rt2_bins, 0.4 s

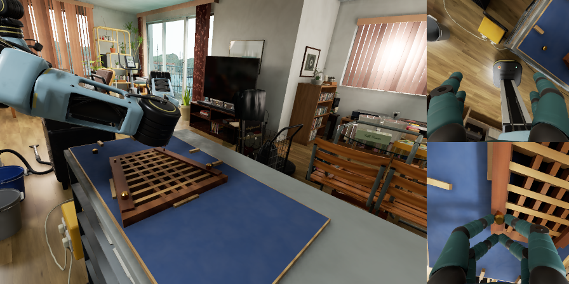R 510 -307 79, 0 0 -100, -96 28 0, 12, tips 19 -11 130, 19 16 131, -19 7 128, -19 -5 128. L 385 143 263, 0 0 -100, 0 -100 0, 112, tips 19 66 131, 19 -66 131, -19 -66 131, -19 66 131. Base. Camera -172 -666 372, 91 21 -35, 25 -97 8

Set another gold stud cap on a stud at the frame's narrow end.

0 128 128 125 128 128 128 255 128 128 128 128 128 128 128 128 128 128 128 128 128 128 128 128 128 128 0 128 128 128 128 128 128 128 128 128 128 128 128 128 128 128
